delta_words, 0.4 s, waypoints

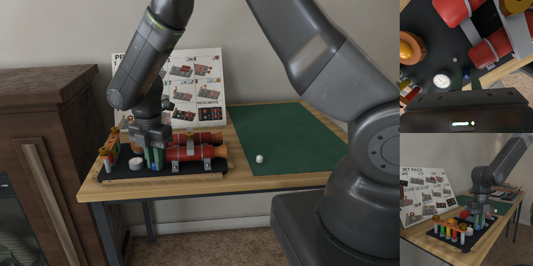R -143 401 608, 0 100 -1, 89 0 -45, 17. Camera 1229, -2 45 89, 100 4 0

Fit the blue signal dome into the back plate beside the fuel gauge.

R down 10 close 17
